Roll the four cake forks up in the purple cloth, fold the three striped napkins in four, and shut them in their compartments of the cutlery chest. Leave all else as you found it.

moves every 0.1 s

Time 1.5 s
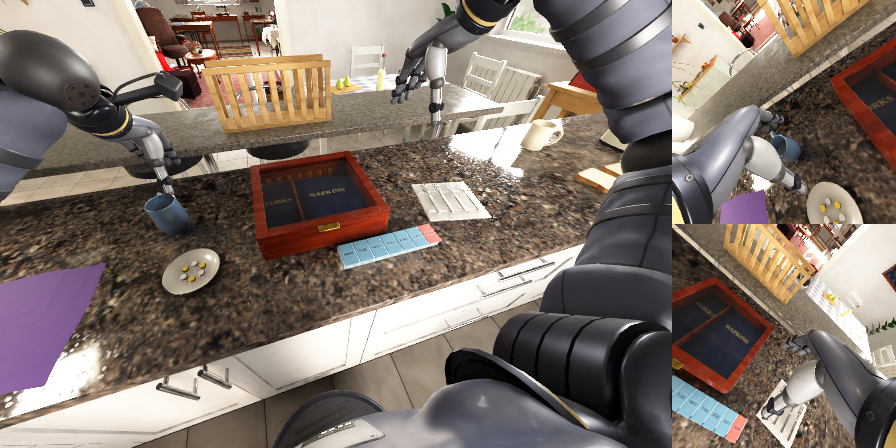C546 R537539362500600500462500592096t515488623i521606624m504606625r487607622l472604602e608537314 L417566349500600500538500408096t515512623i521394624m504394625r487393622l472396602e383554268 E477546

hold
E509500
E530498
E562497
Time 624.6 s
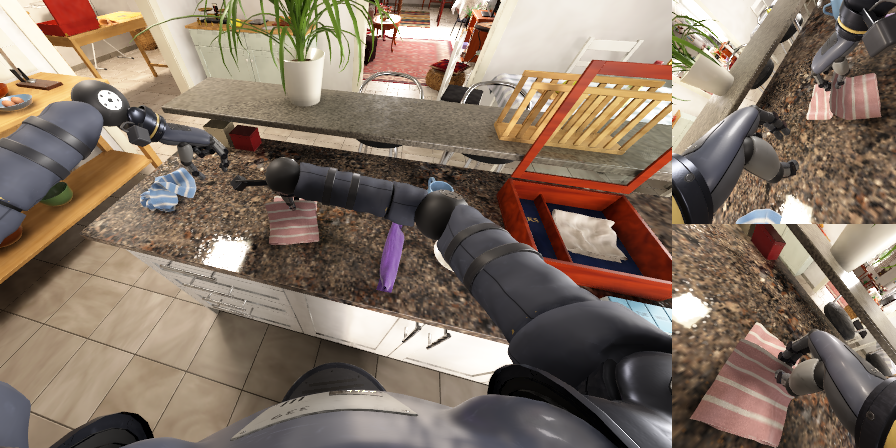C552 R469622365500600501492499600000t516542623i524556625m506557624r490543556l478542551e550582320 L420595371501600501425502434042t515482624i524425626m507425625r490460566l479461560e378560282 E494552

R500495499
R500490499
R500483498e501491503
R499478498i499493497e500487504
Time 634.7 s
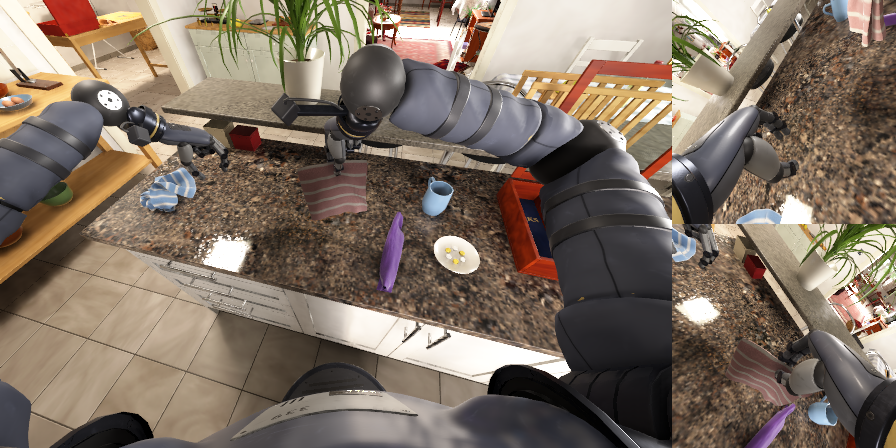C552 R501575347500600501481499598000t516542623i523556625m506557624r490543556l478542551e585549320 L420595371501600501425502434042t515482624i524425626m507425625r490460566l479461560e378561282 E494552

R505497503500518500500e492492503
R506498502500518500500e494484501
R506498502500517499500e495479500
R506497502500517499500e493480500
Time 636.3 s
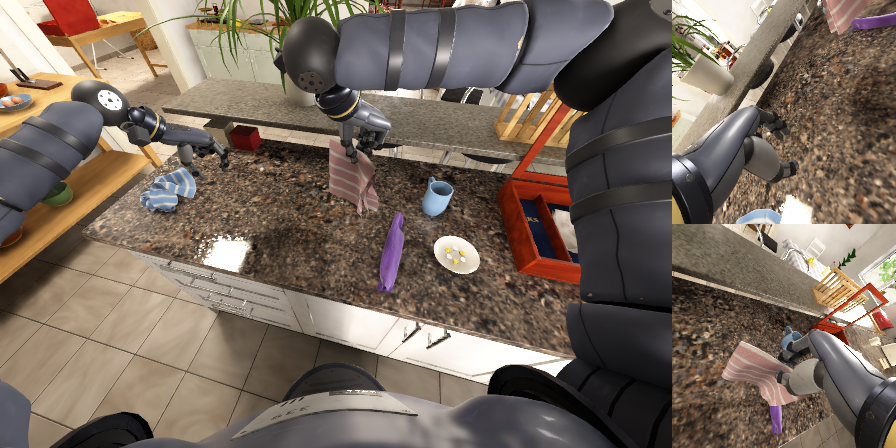C552 R512572352501600501577499563000t515542623i523556625m506556624r490543556l478542551e570519317 L420595371501600501425502434042t515482624i524425626m507425625r490460566l479461560e378561282 E494552

R506498503500518500500e489485495
R506498503500518500500e488486495
R506498503500517500500e488487495
R506497502500517499500e488488495
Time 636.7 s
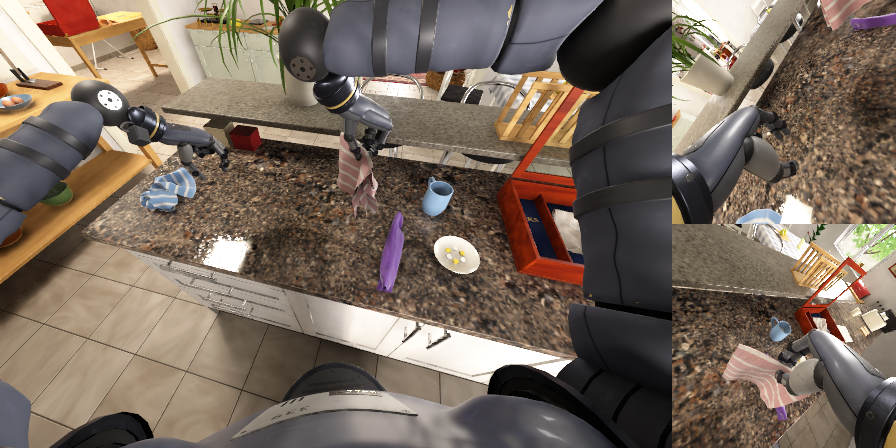C552 R514571353501600500591499541000t515542623i523556625m506556624r490543556l478542551e566513315 L420595371501600501425502434042t515482624i524425626m507425625r490460566l479461560e378561282 E494552

R506497502500517499500e488489495
R504498502499514500500e490491496
R503498502500510500500e494494497
R502499501500505500500
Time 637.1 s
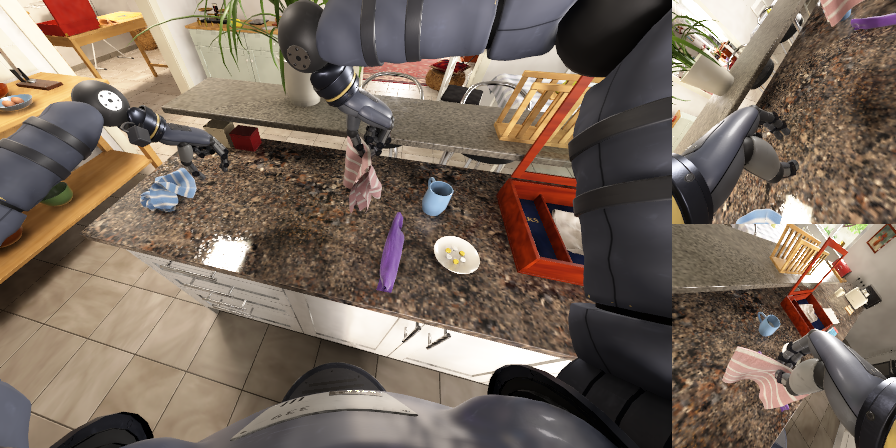C552 R516570354501600500597499523000t515542623i523556625m506556624r490543556l478542551e561510313 L420595371501600501425502434042t515482624i524425626m507425625r490460566l479461560e378561282 E494552

hold
hold
hold
hold
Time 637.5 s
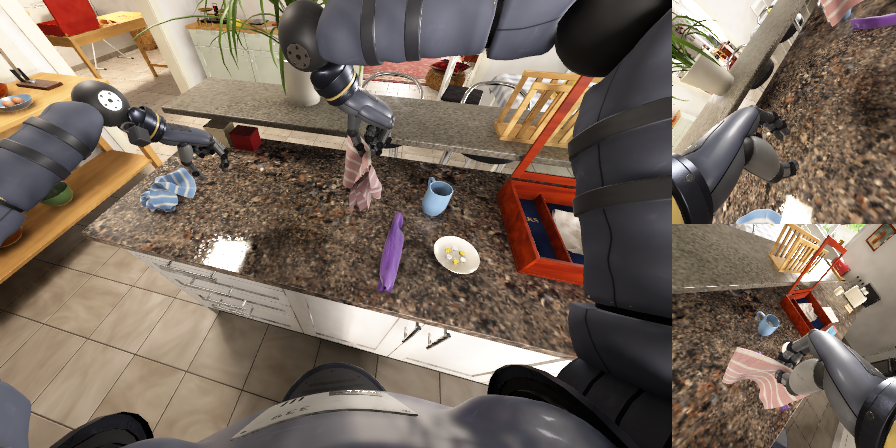C552 R516570354501600500597499522000t515542623i523556625m506556624r490543556l478542551e561510313 L420595371501600501425502434042t515482624i524425626m507425625r490460566l479461560e378561282 E494552

hold
hold
hold
hold
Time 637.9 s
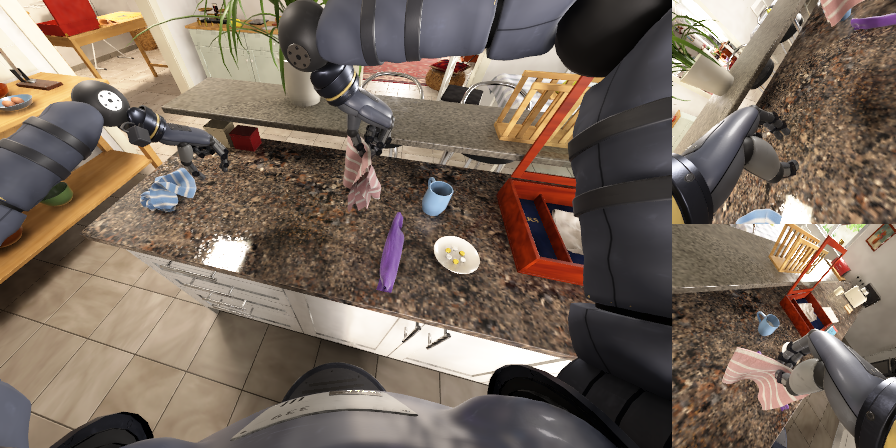C552 R516570354501600500597499522000t515542623i523556625m506556624r490543556l478542551e561510313 L420595371501600501425502434042t515482624i524425626m507425625r490460566l479461560e378561282 E494552

hold
hold
hold
hold
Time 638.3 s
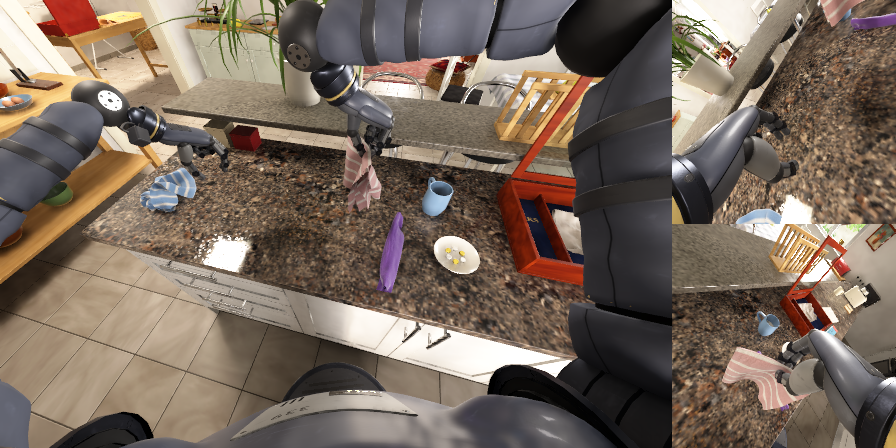C552 R516570354501600500597499522000t515542623i523556625m506556624r490543556l478542551e561510313 L420595371501600501425502434042t515482624i524425626m507425625r490460566l479461560e378561282 E494552

hold
hold
hold
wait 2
R479486495e477484490
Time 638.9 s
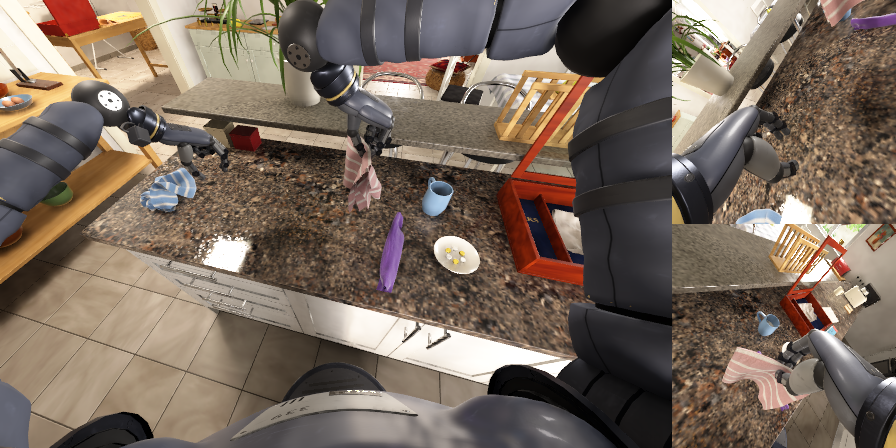C552 R516570354501600500597499522000t515542623i523556625m506556624r490543556l478542551e561510313 L420595371501600501425502434042t515482624i524425626m507425625r490460566l479461560e378561282 E494552

R468478492e463474482
R510507502e502487491
R554538512e543506503
R519511504e512502501
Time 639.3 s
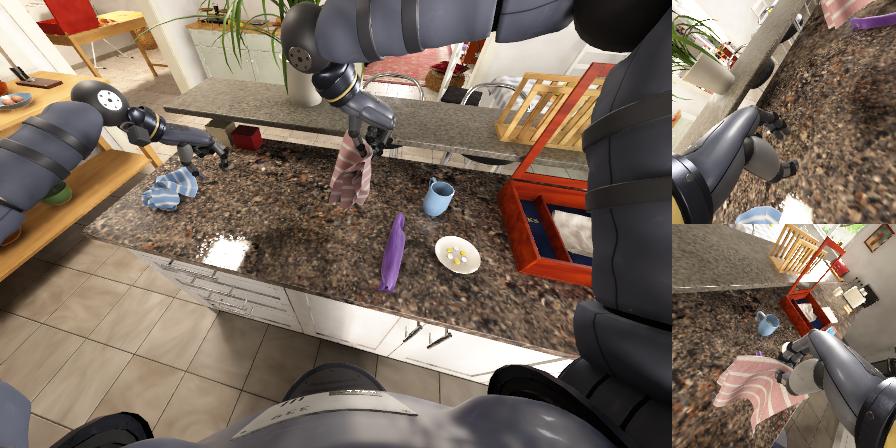C551 R521573356502600500597498522000t515542623i523556625m506556624r490543556l478542551e564505311 L420595371502600501425502434042t515482624i524425626m507425625r490460566l479461560e380561283 E494552

R463471491e464491494
R486490496e490497499
R534529506e536510506
R510508502e510503502
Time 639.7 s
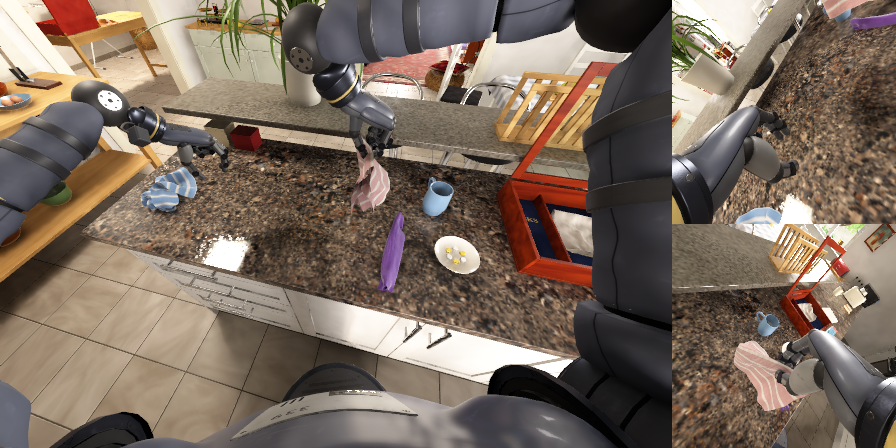C551 R521573355502600500597498522000t515542623i523556625m506555624r490543556l478542551e564505311 L420596371502600501425502434042t515482624i524425626m507425625r490460566l479461560e381561283 E494552

R460468491e461490493
R471477492
R509510499
R522517504
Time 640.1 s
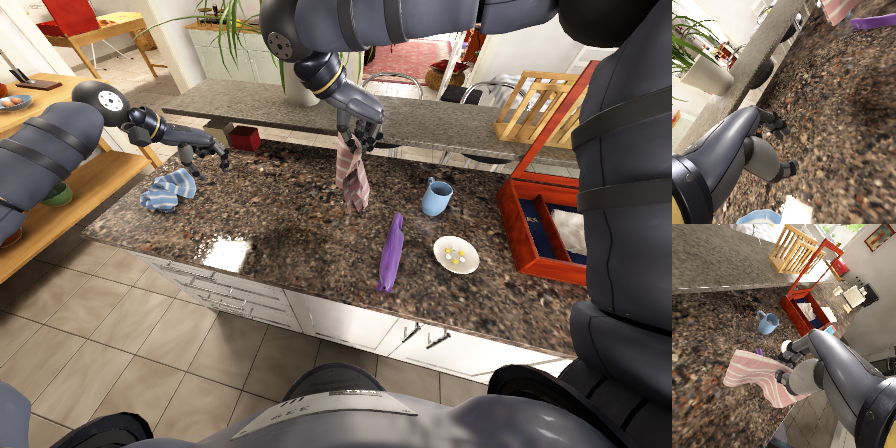C551 R514568354502600500597498522000t515542623i523556625m506555624r490543556l478542551e557504310 L420595371502600501425502434042t515482624i524425626m507425625r490460566l479461560e379561283 E494552

R515508504
hold
hold
hold
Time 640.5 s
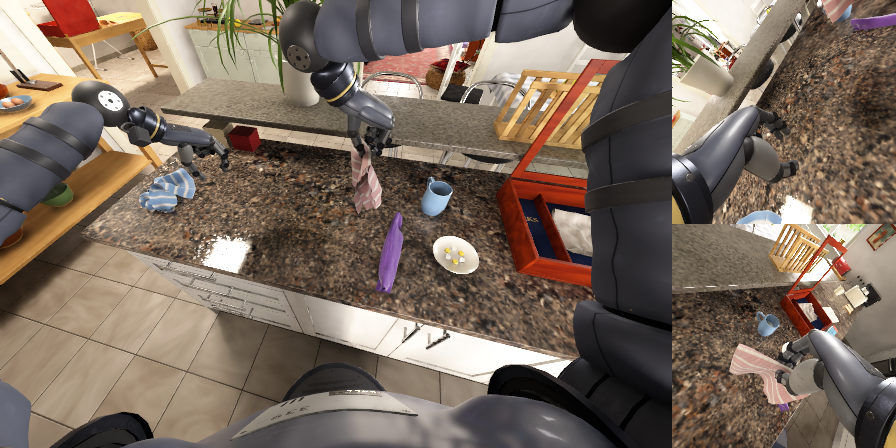C552 R516570354501600500597499522000t515542623i523556625m506555624r490543556l478542551e558504309 L420595371501600501425501434042t515482624i524425626m507425625r490460566l479461560e377561282 E494552

hold
hold
hold
hold
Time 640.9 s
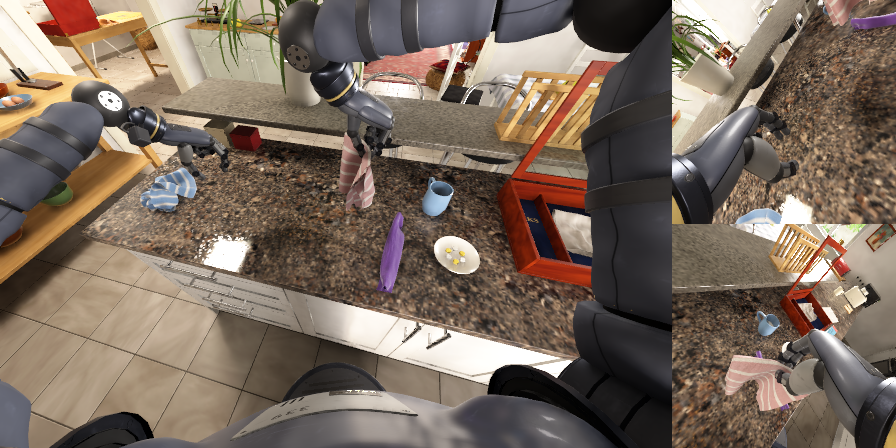C552 R516570354501600500597499522000t515542623i523556625m506555624r490543556l478542551e558504310 L420595371501600501425502434042t515482624i524425626m507425625r490460566l479461560e378561282 E494552

hold
hold
hold
hold
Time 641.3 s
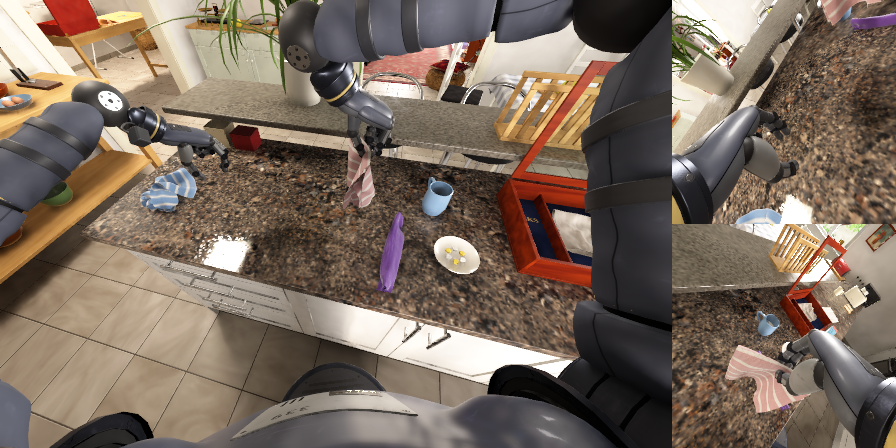C552 R516570354501600500597499522000t515542623i523556625m506555624r490543556l478542551e559504310 L420595371501600501425502434042t515482624i524425626m507425625r490460566l479461560e378561282 E494552

hold
hold
hold
hold
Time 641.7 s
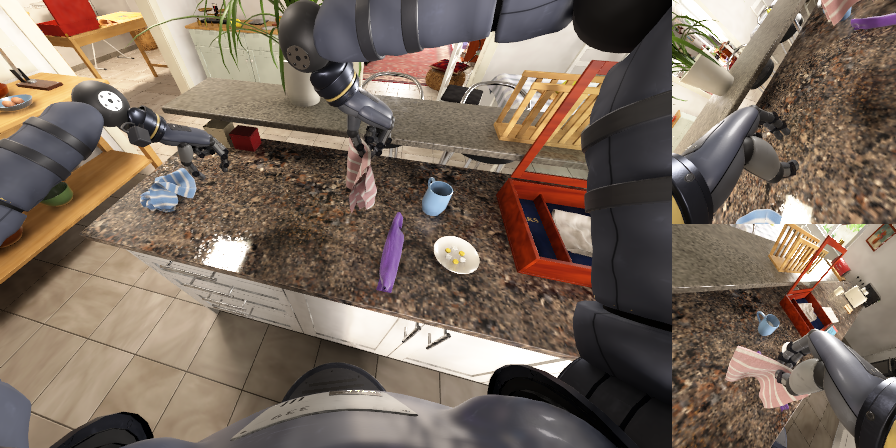C552 R516570354501600500597499522000t515542623i523556625m506555624r490543556l478542551e558504310 L420595371501600501425502434042t515482624i524425626m507425625r490460566l479461560e378561282 E494552

R500500500
hold
hold
hold
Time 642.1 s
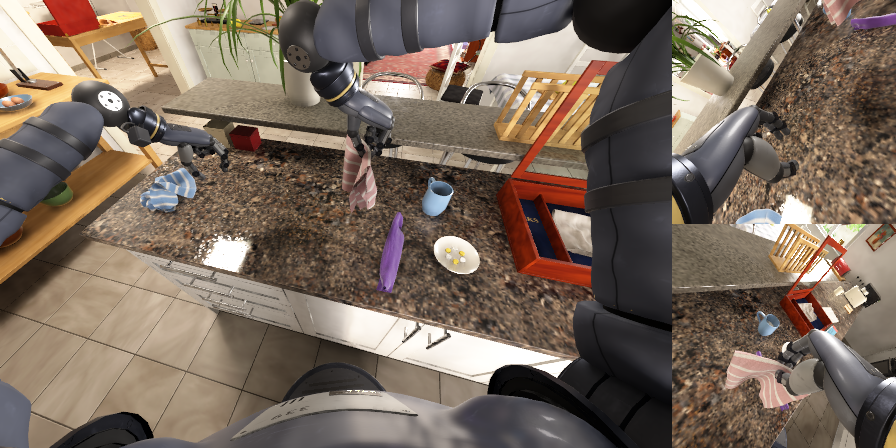C552 R516570354501600500597499522000t515542623i523556625m506555624r490543556l478542551e558504310 L420595371501600501425502434042t515482624i524425626m507425625r490460566l479461560e378561282 E494552

hold
hold
hold
hold
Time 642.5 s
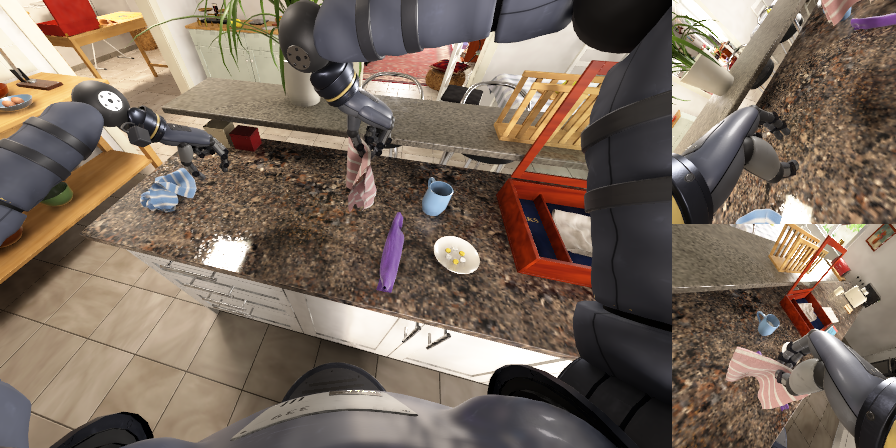C552 R516570354501600500597499522000t515542623i523556625m506555624r490543556l478542551e559504310 L420595371501600501425502434042t515482624i524425626m507425625r490460566l479461560e378561282 E494552

hold
hold
hold
hold
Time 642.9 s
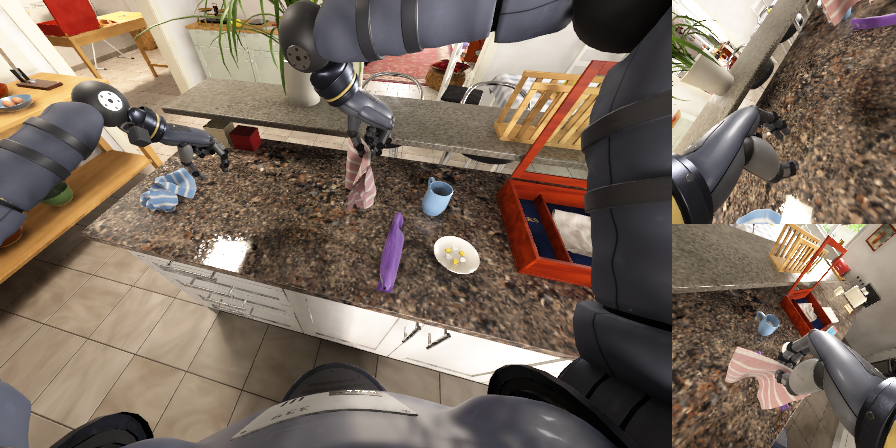C552 R516570354501600500597499522000t515542623i523556625m506555624r490543556l478542551e559504310 L420595371501600501425502434042t515482624i524425626m507425625r490460566l479461560e378561282 E494552

hold
hold
hold
hold
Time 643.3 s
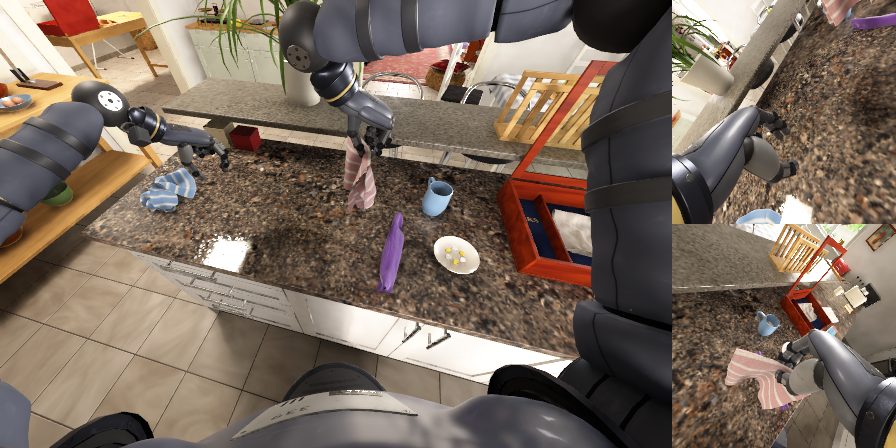C552 R516570354501600500597499522000t515542623i523556625m506555624r490543556l478542551e558504310 L420595371501600501425502434042t515482624i524425626m507425625r490460566l479461560e378561282 E494552

hold
hold
hold
hold
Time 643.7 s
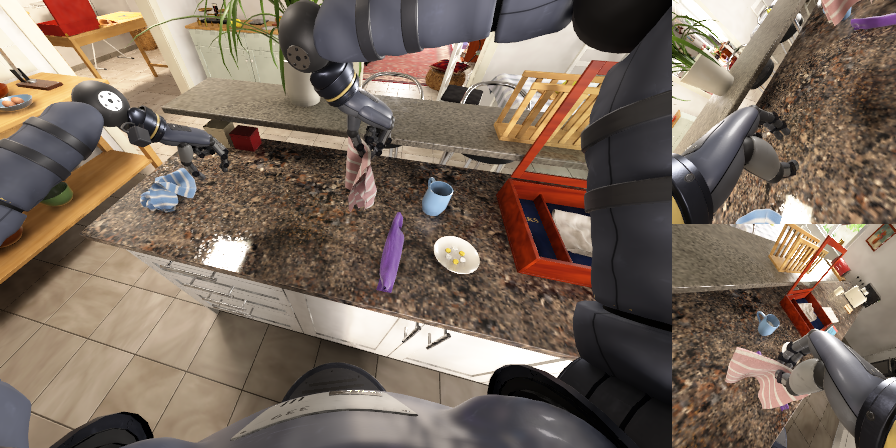C552 R516570354501600500597499522000t515542623i523556625m506555624r490543556l478542551e559504310 L420595371501600501425502434042t515482624i524425626m507425625r490460566l479461560e378561282 E494552

hold
hold
R507500497500498500500
R515501495500496500500
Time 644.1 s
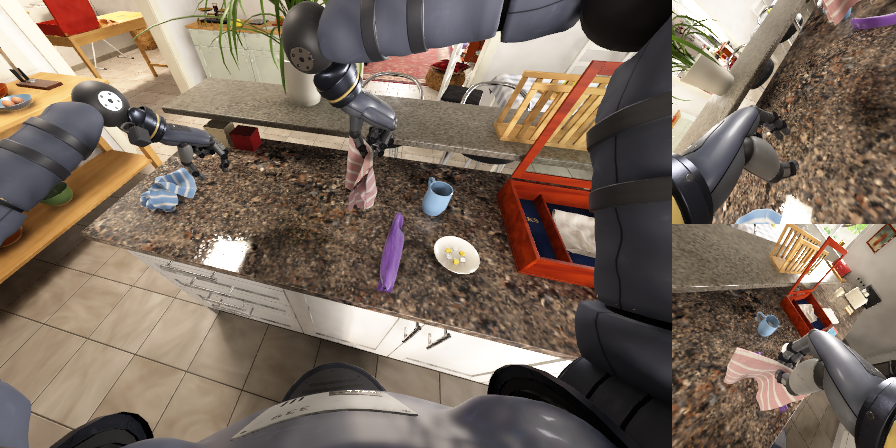C552 R518570353501600500597499524000t515542623i523556625m506555624r490543556l478542551e560504309 L420595371502600501425502434042t515482624i524425626m507425625r490460566l479461560e378561282 E494552

R524501492500493501500
R530502489500490500500e534493489
R533502488500489500500e537493486
R533502488500490500500
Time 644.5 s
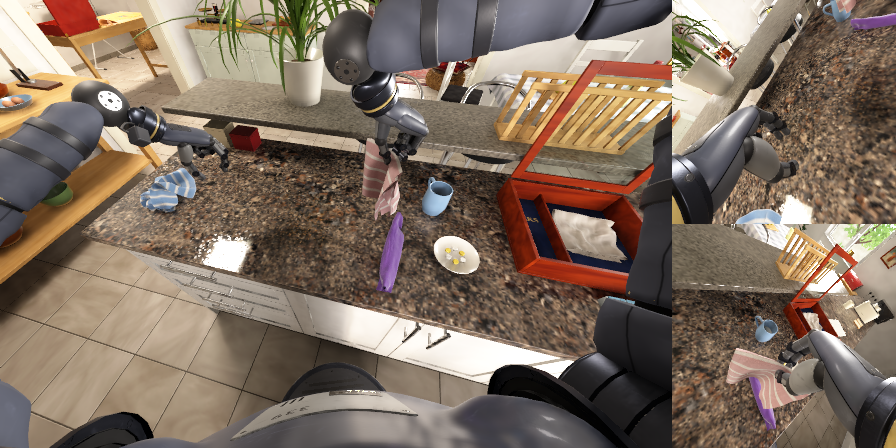C552 R531571349501600500592499538000t516542623i523556625m506555624r490543556l478542551e573502305 L420595371501600501425502434042t515482624i524425626m507425625r490460566l479461560e378561282 E494552

R532502488500490500500
R532502488500490500500
R532502488500490500500
R533502488500489500500
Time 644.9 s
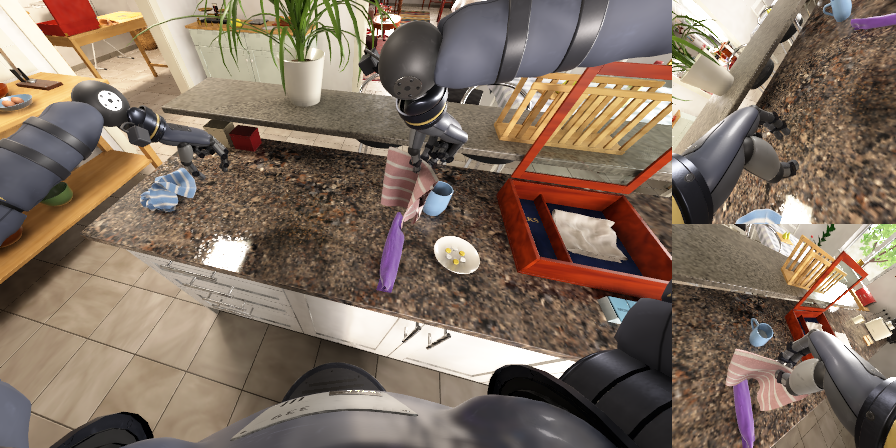C552 R545572344500600500585500552000t516542623i523556625m506555624r490543556l478542551e591503298 L420595371502600501425502434042t515482624i524425626m507425625r490460566l479461560e378561282 E494552

R533502488500489500500e538507478
R532502488500490499500e537509476
R531502488500490499500e537514476
R532502489500490500500e539518473
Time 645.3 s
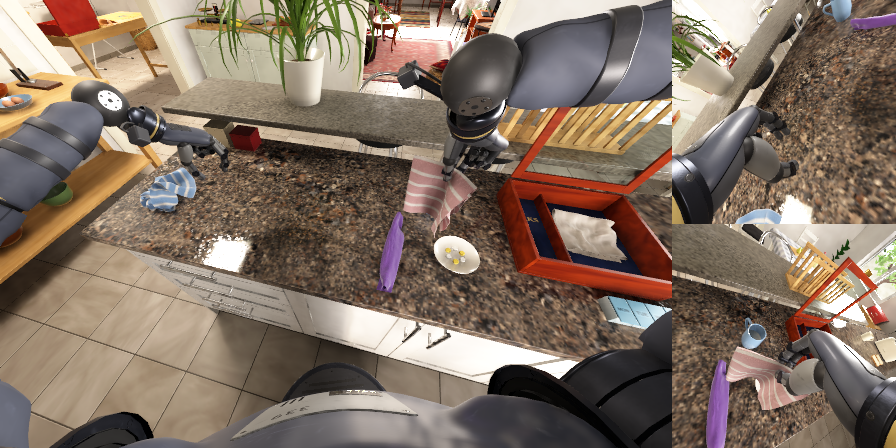C552 R559573338501600500576499565000t516542623i523556625m506555624r490543556l478542551e608507288 L420595371502600501425502434042t515482624i524425626m507425625r490460566l479461560e378561282 E494552

R532502489500490500500e541524471
R533502488500489500500e540536472
R533502488500489500500e538543471
R532503488500490499500e535546470
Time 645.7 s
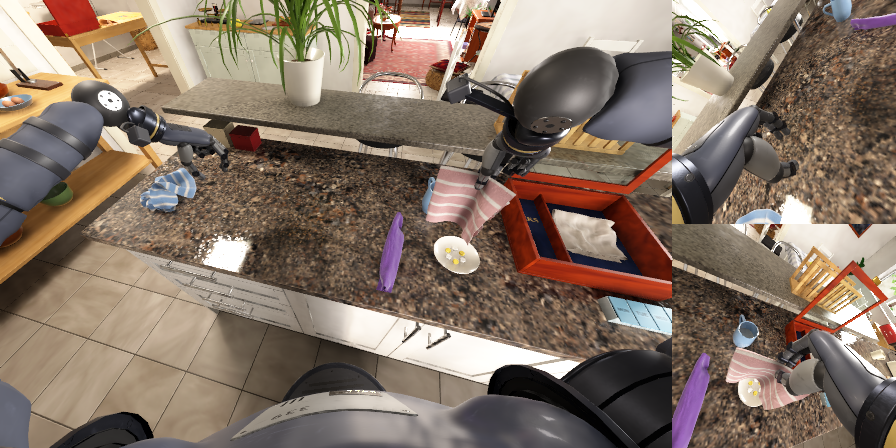C552 R573574333500600501565499576000t516542623i523556625m506555624r490543556l478542551e625522275 L420595371501600501425502434042t515482624i524425626m507425625r490460566l479461560e378561282 E494552

R532502488500490499500e529548468
R532502488500490500500e525551465
R532502488500491500500
R532503487500493500500
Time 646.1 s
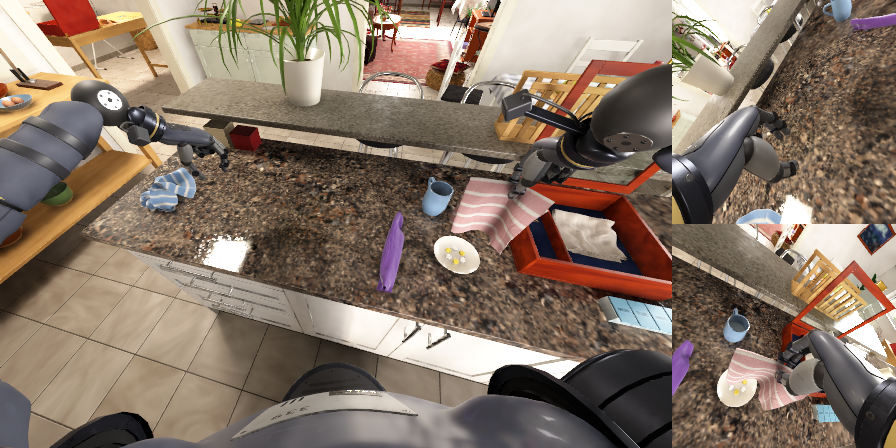C552 R587575328500600501553499585000t516542623i523556625m506555624r490543556l478542551e636543260 L420595371501600501425502434042t515482624i524425626m507425625r490460566l479461560e378561282 E494552

R532502487500495500500
R532501487500496499500
R531501488500496499500
R531502487499496500500
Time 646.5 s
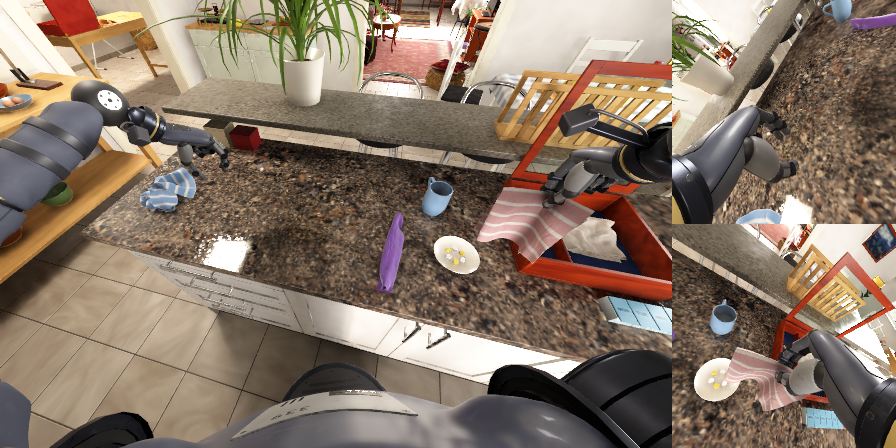C552 R600576322500600501548499588000t516542623i523556625m506555624r490543556l478542551e638561247 L420595371501600501425502434042t515482624i524425626m507425625r490460566l479461560e378561282 E494552

R532502487499496500500e497530473
R532502487500496500500
R531501487500497499500
R531501487500497499500
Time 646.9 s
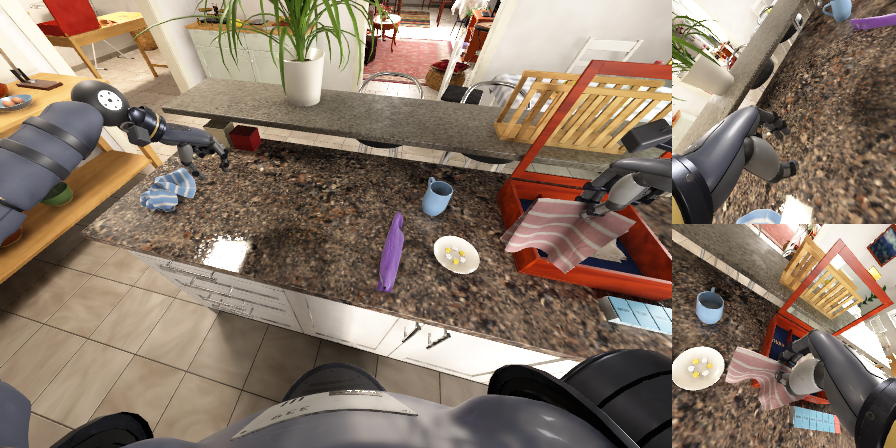C552 R614576317500600501543499590000t516542623i523556625m506555624r490543556l478542551e635573237 L420595371501600501425502434042t515482624i524425626m507425625r490460566l479461560e378561282 E494552

R531501487500496500500e494515477
R531502487500496500500
R532501487500496499500
R532501487500496500500
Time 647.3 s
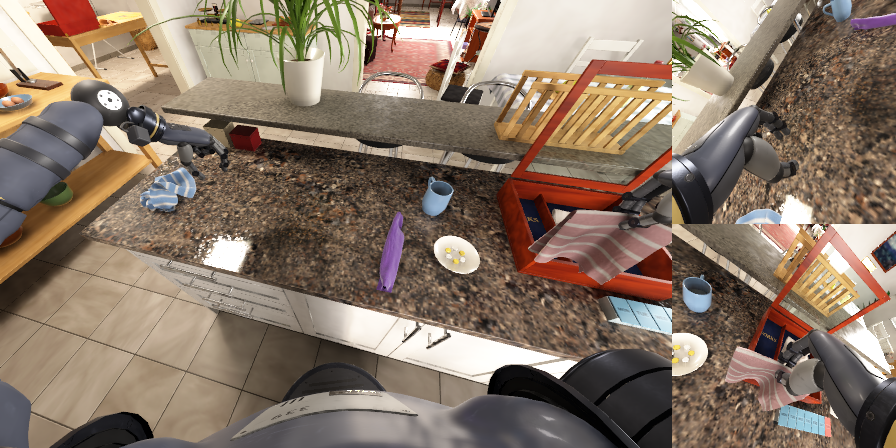C552 R628577311500600501537499593000t516542623i523556625m506555624r490543556l478542551e632579228 L420595371501600501425502434042t515482624i524425626m507425625r490460566l479461560e378561282 E494552

R531502487500496500500
R531502487500497500500e494510492
R531501487500497500500e495509495
R532501487500496499500e496506495
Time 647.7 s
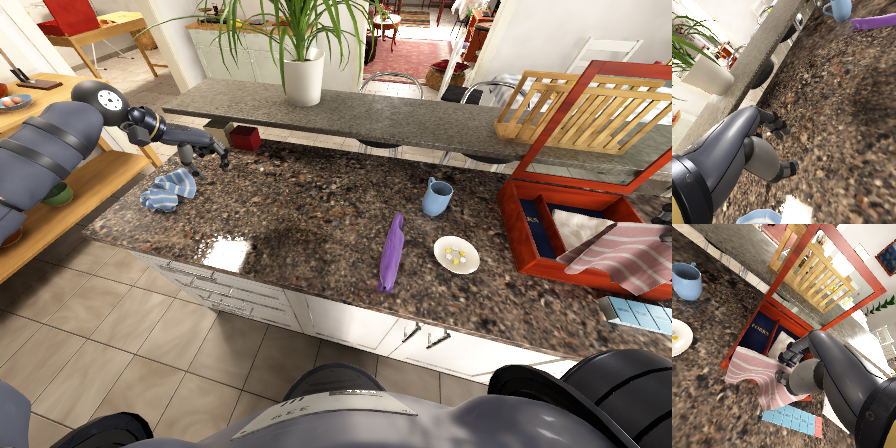C552 R642578305500600500532500595000t516542623i523556625m506555624r490543556l478542551e630583224 L420595371501600501425502434042t515482624i524425626m507425625r490460566l479461560e378561282 E494552

R532502487499496499500e498503495
R531502487500497500500e498502497
R531505487500497500500e498502497
R530508488500497500500e498502496
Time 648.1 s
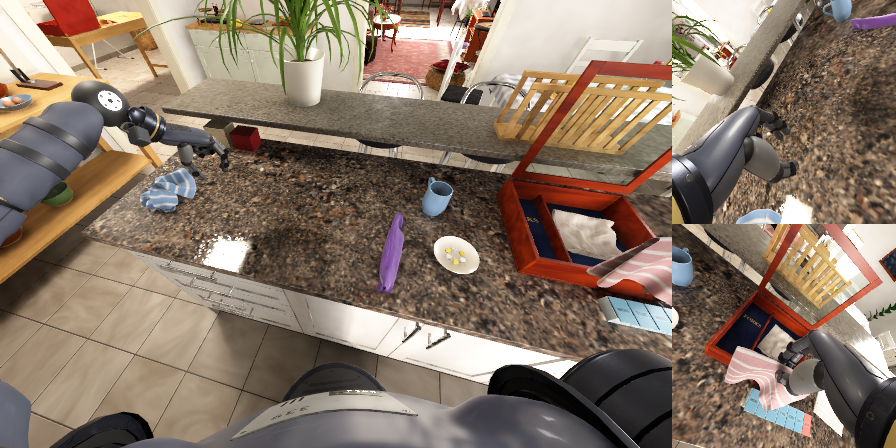C552 R656580299500600500527500596000t516542623i523556625m506555624r490543556l478542551e629585222 L420595371501600501425502434042t515482624i524425626m507425625r490460566l479461560e378561282 E494552

R526516491e497504495
R523522493e495507494
R522525495500500499500e495507494
R521525498e496506496
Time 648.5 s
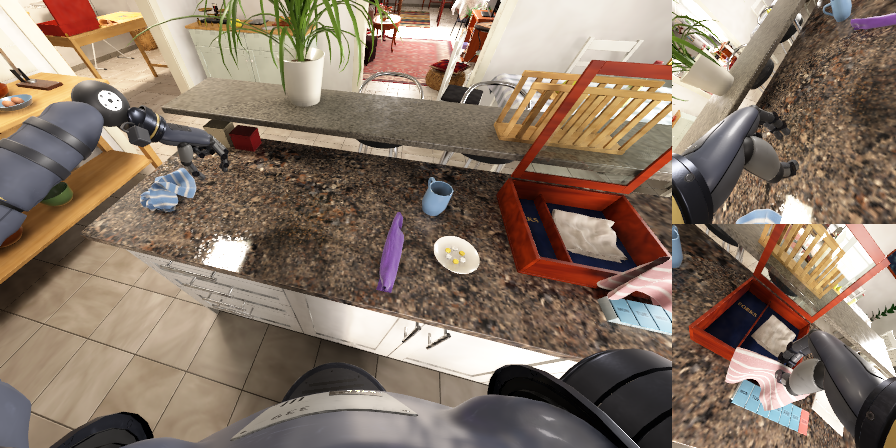C552 R666589297500600500526500597000t516542623i523556625m506555624r490543556l478542551e627587220 L420595371501600501425502434042t515482624i524425626m507425625r490460566l479461560e378561282 E494552

R518523507e500502502
R515519518e503499509
R512514527
R509511531
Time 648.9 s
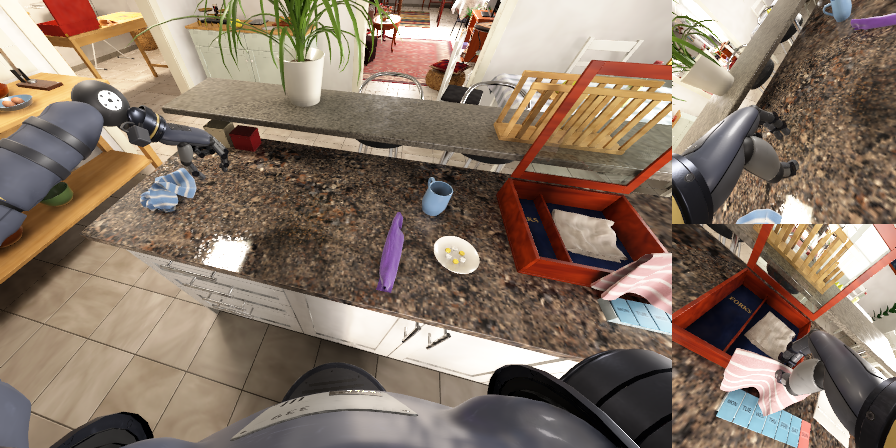C552 R672597305500600500526500597000t516542623i523556625m506555624r490543556l478542551e628587223 L420595371501600501425502434042t515482624i524425626m507425625r490460566l479461560e378561282 E494552

R508510531
R507509530
R506508525
R504506518e504495512
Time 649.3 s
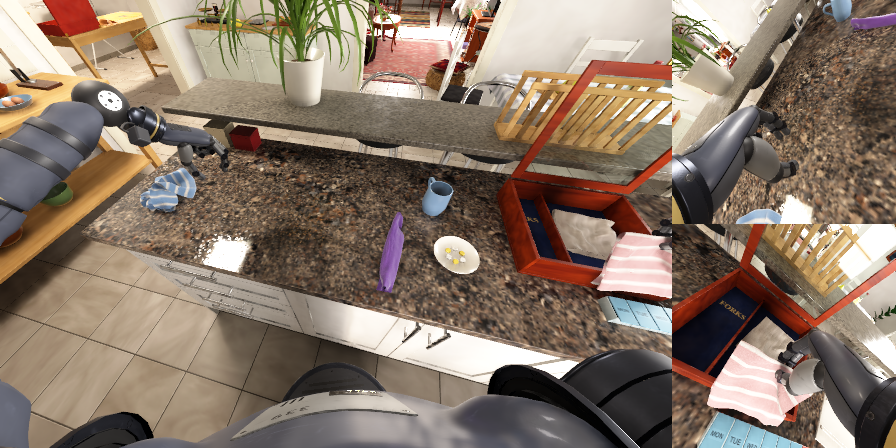C552 R675601317500600499526501597000t516542623i523556625m506555624r490543556l478542551e632581230 L420595371501600501425502434042t515482624i524425626m507425625r490460566l479461560e378561282 E494552

R502502509e501500507
hold
hold
hold
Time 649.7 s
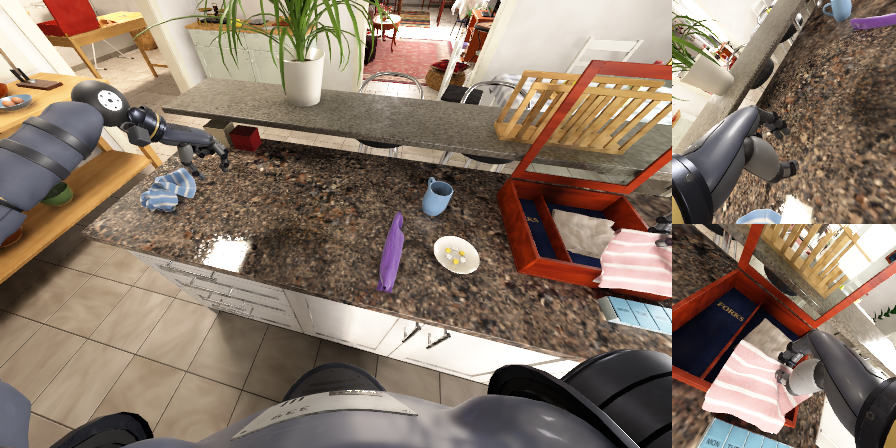C552 R676601318500600500526500597000t516542623i523556625m506555624r490543556l478542551e632581232 L420595371501600501425502434042t515482624i524425626m507425625r490460566l479461560e378561282 E494552

R500500500
hold
hold
R500500500
R500501502
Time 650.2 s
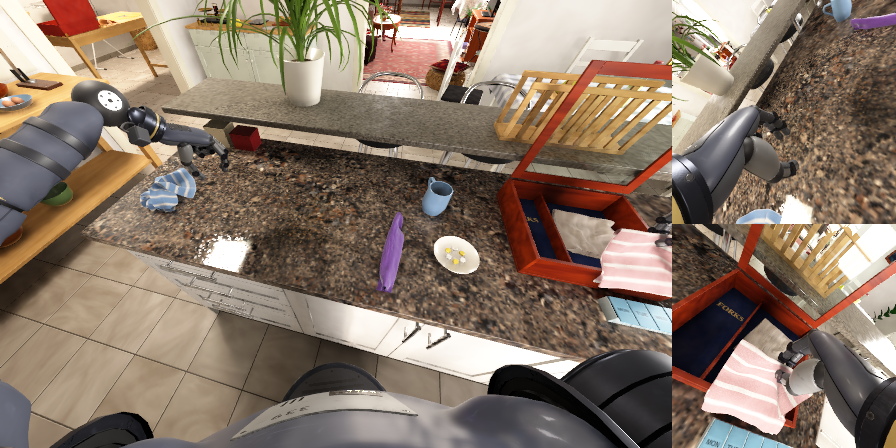C552 R676601318500600500526500597000t516542623i523556625m506555624r490543556l478542551e632581232 L420595371501600501425502434042t515482624i524425626m507425625r490460566l479461560e378561282 E494552

R501502505
R502504508
R503506510
R503506511
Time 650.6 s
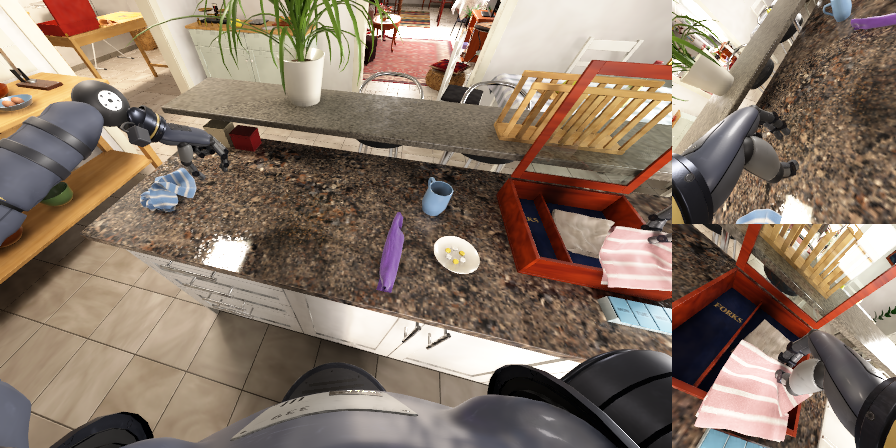C552 R677603322500600500526500597000t516542623i523556625m506555624r490543556l478542551e633580234 L420595371501600501425502434042t515482624i524425626m507425625r490460566l479461560e378561282 E494552

R503506512
R503505512
R502506511
R502506511
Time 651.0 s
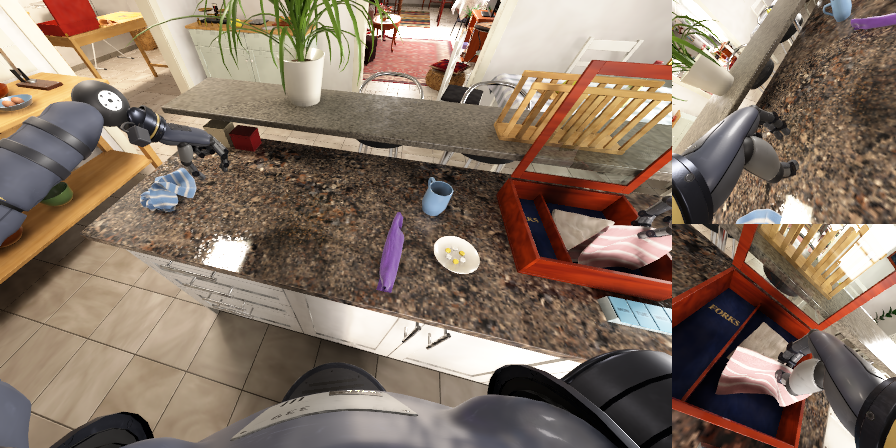C552 R678606327500600500526500597000t516542623i523556625m506555624r490543556l478542551e634577237 L420595371501600501425502434042t515482624i524425626m507425625r490460566l479461560e378561282 E494552

R503506511
R503505511e504488507
R503505511e504486506
R503506511e503488507
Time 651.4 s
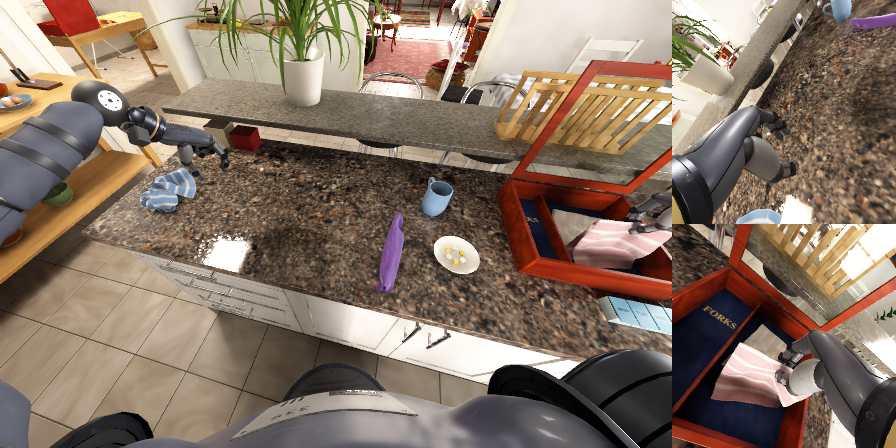C552 R679608332500600500526500597000t516542623i523556625m506555624r490543556l478542551e636572240 L420595371501600501425502434042t515482624i524425626m507425625r490460566l479461560e378561282 E494552

R503506511501499500500e503488508
R503506511e503487508
R503507511
R502508510
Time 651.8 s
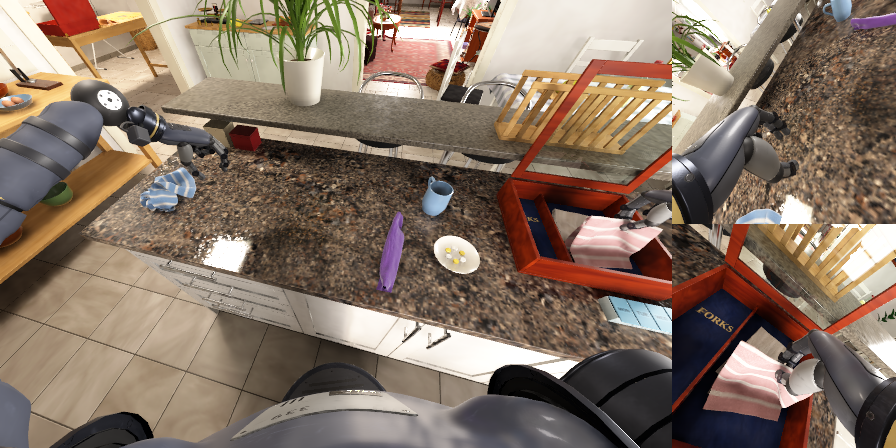C552 R680611337500600500525500597000t516542623i523556625m506555624r490543556l478542551e637566244 L420595371501600501425502434042t515482624i524425626m507425625r490460566l479461560e378561282 E494552

R502507510
R502508510e502483511
R503508509
R502509509
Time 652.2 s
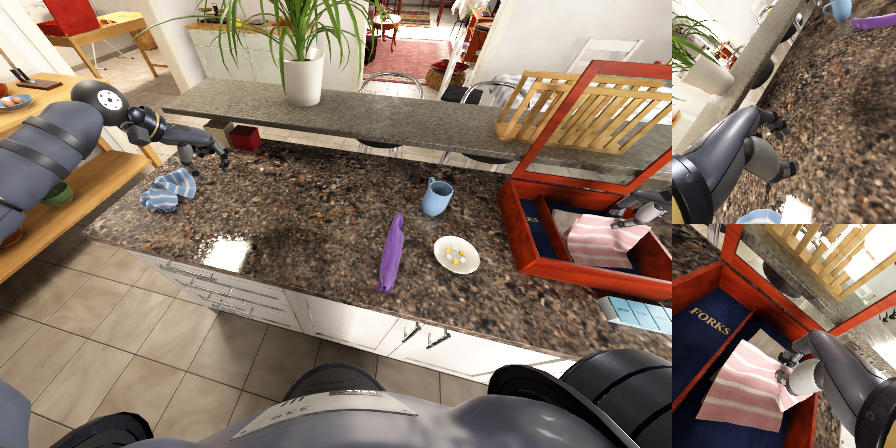C552 R682615341500600500525500597000t516542623i523556625m506555624r490543556l478542551e638560248 L420595371501600501425502434042t515482624i524425626m507425625r490460566l479461560e378561282 E494552

R502509509
R502509508
R503509508
R503509509
